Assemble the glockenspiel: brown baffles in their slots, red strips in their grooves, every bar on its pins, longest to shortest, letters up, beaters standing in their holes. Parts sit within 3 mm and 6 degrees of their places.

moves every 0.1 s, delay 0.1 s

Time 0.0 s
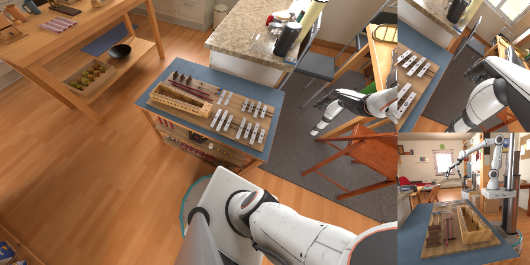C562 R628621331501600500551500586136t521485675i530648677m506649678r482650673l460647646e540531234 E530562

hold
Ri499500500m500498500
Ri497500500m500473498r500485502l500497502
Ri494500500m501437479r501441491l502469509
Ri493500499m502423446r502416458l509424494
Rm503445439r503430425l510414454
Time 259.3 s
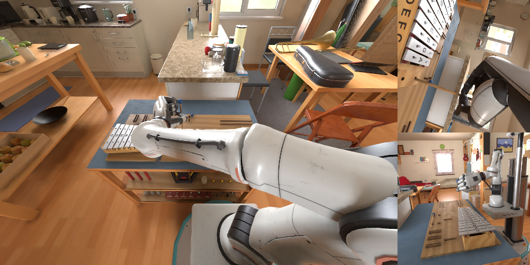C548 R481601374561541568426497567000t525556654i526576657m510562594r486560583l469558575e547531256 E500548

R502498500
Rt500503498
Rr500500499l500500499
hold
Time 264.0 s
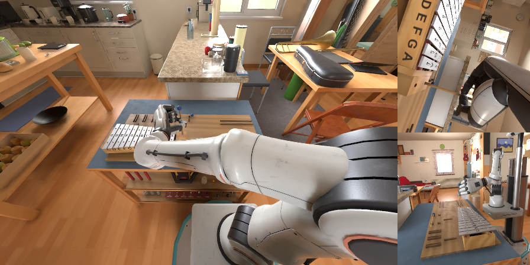C548 R480609373561536571426494567000t524555655i526576657m510562594r485559583l469558576e542531259 E500548

R501505498502500500500
R501505499
R501503500
R501502500
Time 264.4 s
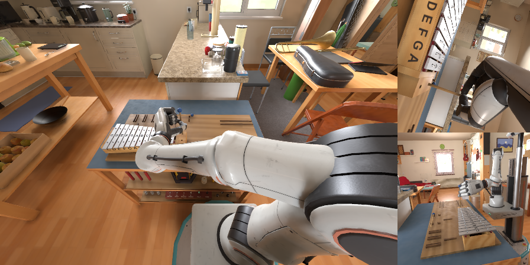C548 R480611372561534572426492567000t524555655i526576657m510562594r485559583l469558576e541531260 E500548

hold
hold
R501500500
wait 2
Rt500501499i500499499
Rt500499500i500501500
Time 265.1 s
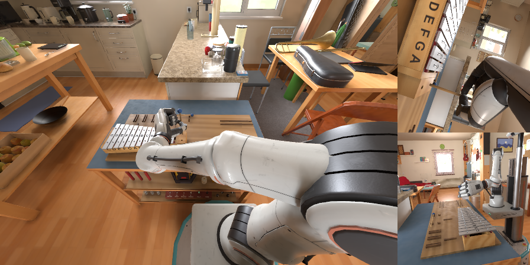C548 R480612372561534571426492567000t524555655i526576657m510562594r485559583l469558576e540531261 E500548

hold
Rt500498500i500502500
Rt500495500i499506500m500500503r500499503l500499502
Rt500490500i499510500m500499507r500498506l501498504
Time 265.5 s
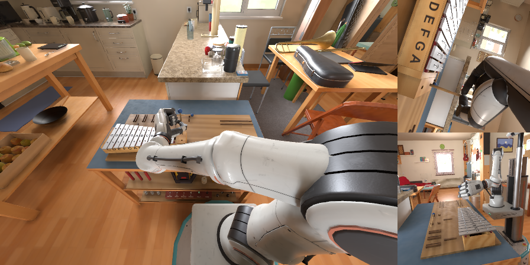C548 R480612372561534571426492567000t524554655i526578657m510562594r485559584l469557576e540531261 E500548

Rt500493500m499499507r500498507l501498504
Rm499500507r500499506l502498504
Rm500500503l501500502
Rm500500503r500500503l501500503
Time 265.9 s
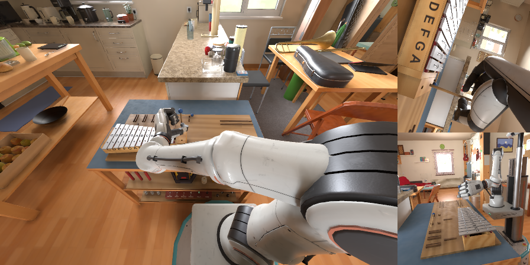C548 R480612372561534571426492567007t524546655i525587657m509562603r485557591l470555582e540531261 E500548

Rm500500502
hold
Rl500501501
hold
R499499497i500500499
R496499494
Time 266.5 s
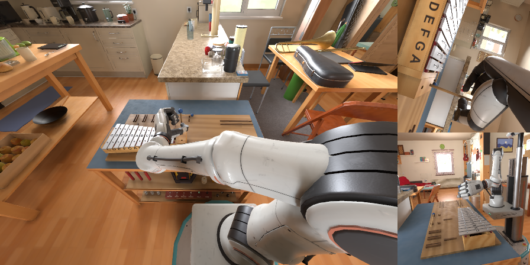C548 R480612372561534571426492567007t524546655i525588657m509561605r485557594l469555584e540531261 E500548

R492498489
R488497484
R486497483
R489498486
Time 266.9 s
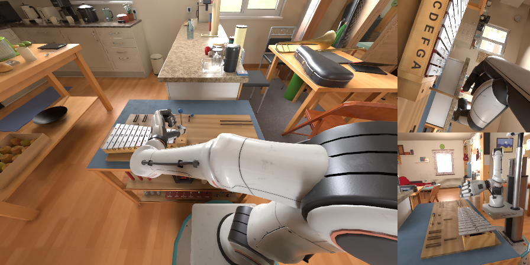C548 R476612367561534572426492567008t524546655i525588656m509561605r486557594l469556584e540531261 E500548

R494499492
hold
R501499500
hold
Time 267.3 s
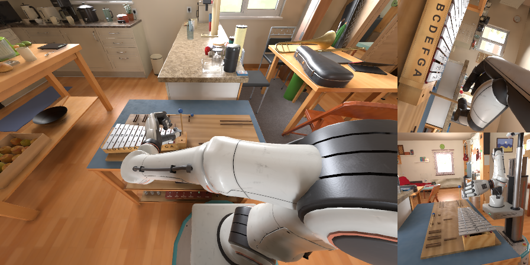C548 R472611364561534572426492567008t524546655i525588656m509561605r485557594l469556584e539531262 E500548

hold
R503499502
R506499506
R509500509
R511501511501500500500
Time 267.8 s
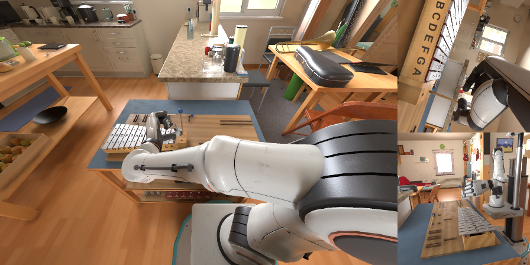C548 R474611365561534571426492567008t524546655i525588656m509561605r486557594l469556584e539531261 E500548

R512501512
R513500512500500500500
R511500509
R508500506
